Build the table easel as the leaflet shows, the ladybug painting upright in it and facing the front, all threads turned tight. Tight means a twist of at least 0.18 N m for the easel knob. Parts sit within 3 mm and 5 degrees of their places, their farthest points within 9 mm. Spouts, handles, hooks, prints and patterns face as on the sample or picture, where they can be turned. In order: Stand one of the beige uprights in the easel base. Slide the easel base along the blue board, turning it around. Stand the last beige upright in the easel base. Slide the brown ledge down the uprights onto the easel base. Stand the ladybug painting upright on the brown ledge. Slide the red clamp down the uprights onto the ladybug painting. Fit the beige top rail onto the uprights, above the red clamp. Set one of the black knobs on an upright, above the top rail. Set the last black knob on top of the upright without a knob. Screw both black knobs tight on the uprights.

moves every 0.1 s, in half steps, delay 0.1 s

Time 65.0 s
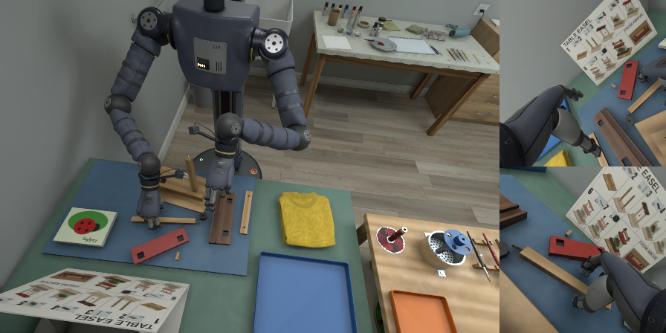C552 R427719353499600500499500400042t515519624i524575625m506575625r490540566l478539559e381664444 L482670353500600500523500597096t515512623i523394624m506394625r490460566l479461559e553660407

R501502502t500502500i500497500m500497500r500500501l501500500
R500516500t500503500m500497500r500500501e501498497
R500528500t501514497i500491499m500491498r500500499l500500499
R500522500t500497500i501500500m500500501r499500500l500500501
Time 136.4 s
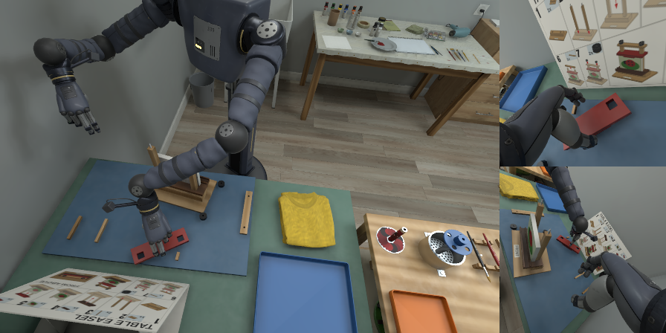C552 R379648401500600500549499413044t515517625i524576626m507576625r490540566l478539560e362633493 L431711328490599501453494588072t515497625i524410625m506410625r490460566l478461560e494628374

hold
hold
L500500500
L500514500
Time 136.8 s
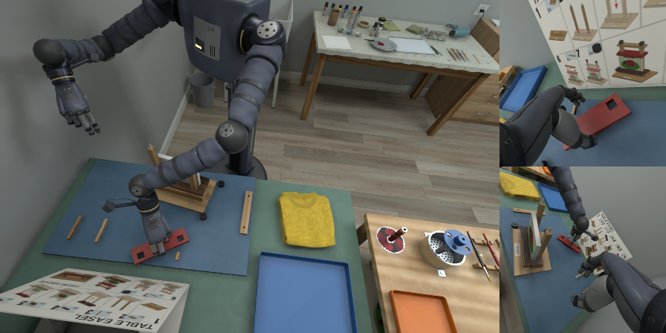C552 R379648401500600500550500413044t515517625i524576626m507576625r490540566l478539560e362633493 L431711328490599501453494588072t515497625i524410625m506410625r490460566l478461560e494628374

L500538500502500499500
L500552500
L500548500
L500532500
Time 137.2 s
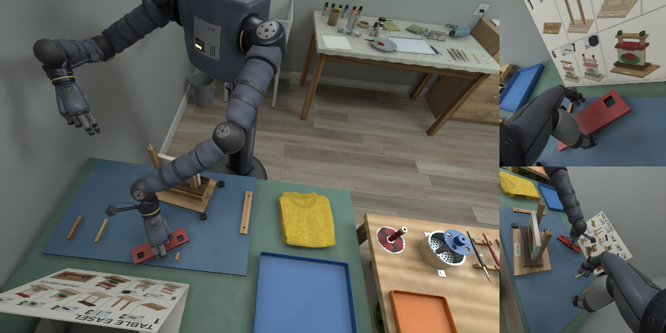C552 R379648401500600500549500413044t515517625i524576626m507576625r490540566l478539560e362633493 L431719328490599502453493588072t515497625i524410625m506410625r490460566l478461560e490633378

L500514500
hold
hold
hold
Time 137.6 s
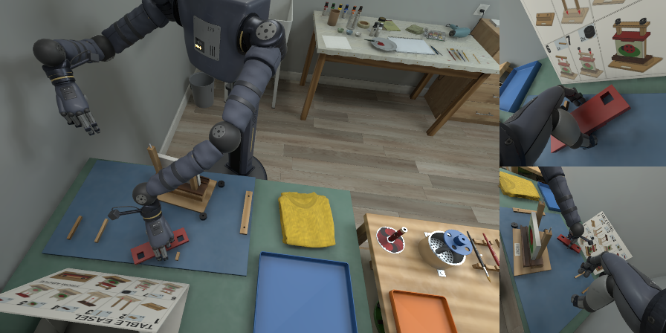C552 R379648401500600500549500413044t515517625i524576626m507576625r490540566l478539560e362633493 L431722328490599502453493588072t515497625i524410625m506410625r490460566l478461560e489634379

Lt500493500i500509500m500508500
Lt500489500i500512500m500512500
Lt500489500i500512500m500512500
Lt500491500i500505500m500505500
Lt500496500r500500499
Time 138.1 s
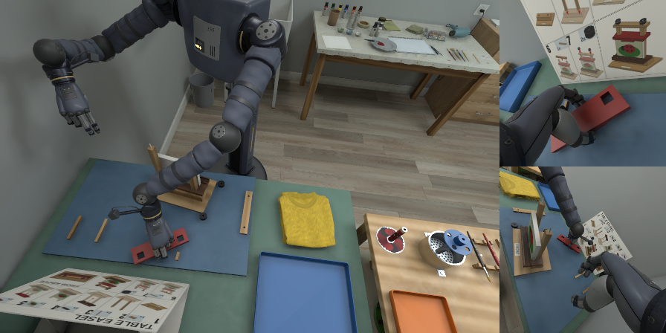C552 R379648401500600500549500413044t515517625i524576626m507576625r490540566l478539560e362633493 L431722328490599502453493588054t515489625i524420625m506420625r490460566l478461560e489634379

Lt501480497i499509499m500509498r500500497l501500498
Lt503466492i498517497m500517495
Lt503461489i498520496m500519494r500500497l501500497
L501484506t503461488i498523495m500522493r500500497e510484485
L501454515500502500500t503462489r500500497l501500497
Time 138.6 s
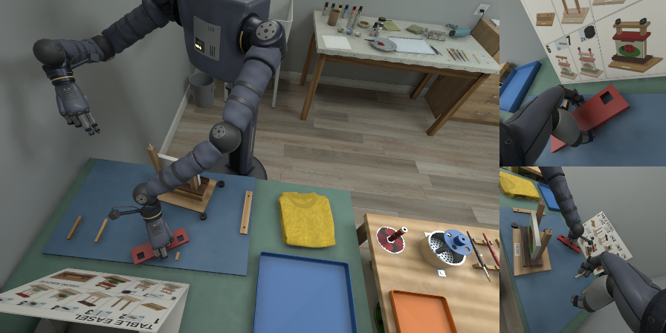C552 R379648401500600500549500413044t515517625i524576626m507576625r490540566l478539560e362633493 L431722328490599502453493588050t516486625i523421625m506421625r490460563l479461557e489634379

L503436539500508500500t502465490i499521496m499520494r500500497
L507438571499516498500t502469493i499518497m499517496r500500497l500500498
L510440590499522498500t501474495i499515498m499514497l500500498
L510436595499522498500t501478496i499512498m500512497r500499497l500500498
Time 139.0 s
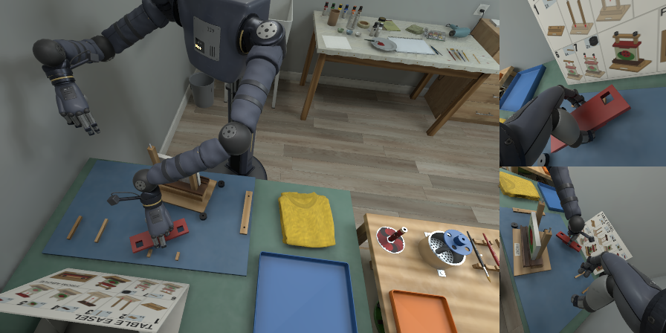C552 R379648401500600500549500413044t515517625i524576626m507576625r490540566l478539560e361633493 L432711336491600502459494591050t515486625i524422625m506422625r490460560l479461554e498627372

L509430588499522498500t501482498i499510499m500510498l500499498e536464478
L507422580500524496500t501485498i499509499m500509498e524458481
L507412569500524496500t501483498r499499499l500499499e520456482
L507404560500522496500t502477496i499511498m499511497l500499499e517454484
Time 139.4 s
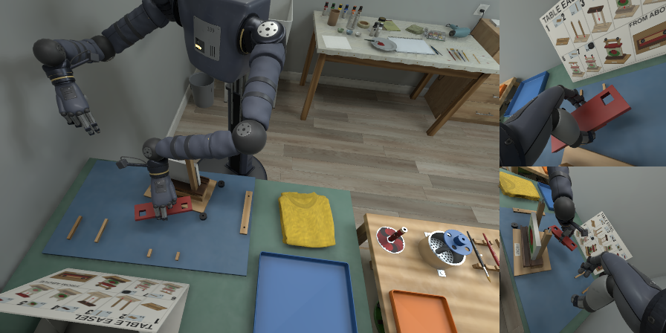C552 R379648401500600500549500413044t515517625i524576626m507576625r490540566l478539560e362633493 L434696355492600502474496597051t515488625i524422625m506422626r490459557l479460552e507620367

L505398547498522496500t502472494i499514497m499514496r500499499l500499499e515450485
L503394535499524498500t502470494i499515498m500515496r500498499l500499499e517446486
L503390523501524497500t502469493i499515497m500515496e517442489
L506388515500522496500e518440491
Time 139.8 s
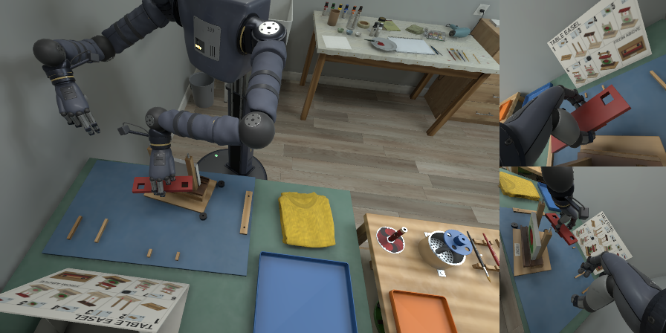C552 R379649401500600500549500413044t515517625i524576626m507576625r490540566l478539560e361633493 L435675365494600501491498600050t515487624i524422625m506422625r490458556l478459551e511610364

L504388516498522496500t503470493e519444492
L504390520498522496500t503471494i498515498e513444495
L507418542498524496500t502472495i498514498m499514497e505454497
L508466575499524498500t502474495m499513497
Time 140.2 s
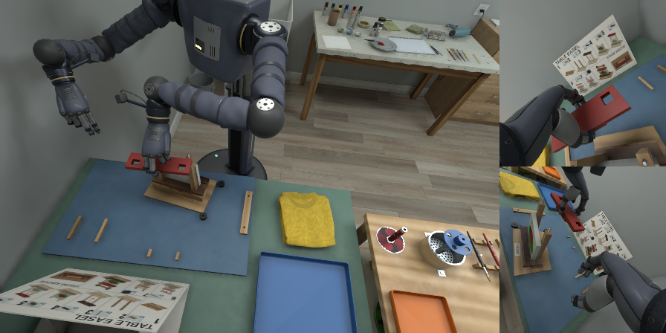C552 R379649401500600500549500413044t515517625i524576626m507576625r490540566l478539560e361633492 L437649370497600501510500600050t516487624i524422625m506422625r490457556l478458551e515595362

L509508593499522498500t502475496i499513498m500512497
L508532591500522496500t501477496i499512498
L506530565501518497500t501478496m500511497
L503518530i499511498
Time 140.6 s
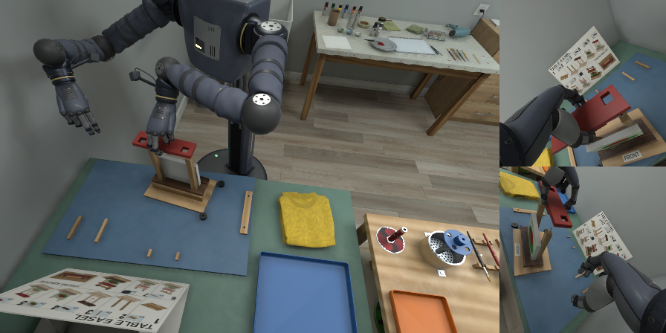C552 R379648402500600500549500413044t515517625i524576626m507576625r490540566l478539560e362633493 L439650386499600500525500597050t516488625i524422625m506422625r490457556l478458551e510597363

L501504506500502500500
Lt502474496i499513498m499512497
Lt502472495i499514498m499513497
L500508500t502471494m500514496
